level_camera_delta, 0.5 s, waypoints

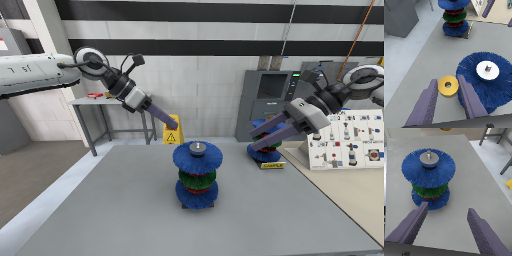R 207 216 365, -66 71 24, 34 0 94, 78. L -74 179 423, 62 71 34, 47 1 -88, 39. Base. Camera 469, 0 43 90, 100 0 0

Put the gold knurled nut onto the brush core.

R500500500 L584502437500522500490 B500500500
